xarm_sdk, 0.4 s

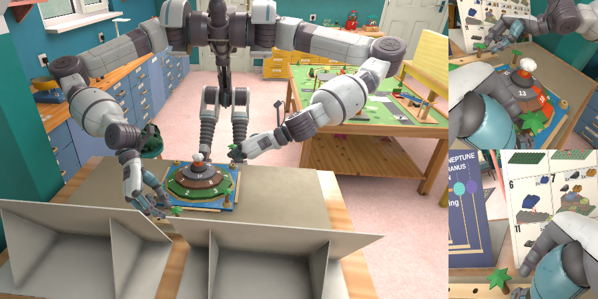R 830 -68 68, 6 67 -74, 99 -14 -5, 8, tips 22 38 153, 23 78 155, 9 54 93. L 559 113 100, -47 -61 -64, -81 58 4, 0, tips 22 -44 153, 24 -71 155, 9 -56 79. Base. Camera 1430 183 648, -85 -10 -52, -12 99 0
right.set_servo_cartesian([830.5, -68.5, 67.6, -176.3, -41.9, 79.6])
right.set_gripper_position(57)
right.move_thumb(21.7, 38.1, 152.9)
right.move_index(23.3, 78.3, 155.0)
right.move_middle(8.8, 54.5, 93.0)
left.set_servo_cartesian([559.4, 113.2, 100.3, 176.0, -50.3, -122.6])
left.set_gripper_position(0)
left.move_thumb(21.9, -43.9, 152.7)
left.move_index(24.2, -71.3, 154.7)
left.move_middle(9.1, -55.7, 79.1)
base.move(0.0, 0.0, 0.0)

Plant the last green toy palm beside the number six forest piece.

right.set_servo_cartesian([831.5, -68.8, 66.8, -176.3, -41.8, 79.5])
right.set_gripper_position(60)
right.move_thumb(21.7, 37.8, 153.0)
right.move_index(23.2, 78.5, 155.0)
left.set_servo_cartesian([549.0, 116.8, 73.0, 175.3, -50.4, -123.5])
left.set_gripper_position(2)
left.move_thumb(22.9, -47.9, 151.7)
left.move_index(25.2, -66.8, 153.7)
left.move_middle(9.1, -55.7, 80.6)
base.move(-0.1, -0.2, 0.0)
